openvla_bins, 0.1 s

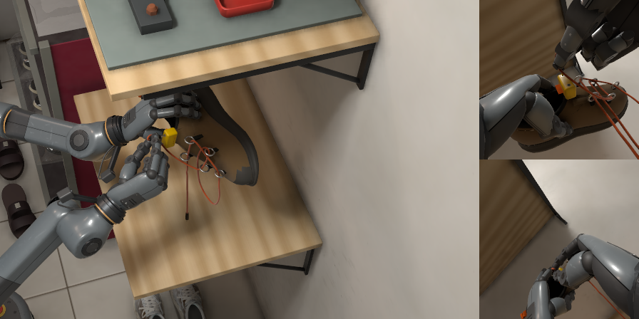R -165 -33 1527, 23 -88 42, 89 2 -46, 0, tips 14 38 123, 24 53 124, 6 45 63, -14 42 57. L -100 -74 1601, 97 7 24, -23 63 74, 58, tips 17 -9 124, 27 -81 125, 6 -85 125, -16 -88 121. Camera 1558, 5 -59 -81

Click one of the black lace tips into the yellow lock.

129 128 128 128 128 128 1 128 128 128 128 128 128 128 128 128 128 128 128 128 128 128 128 128 128 113 128 128 128 128 128 128 128 128 128 128 128 128
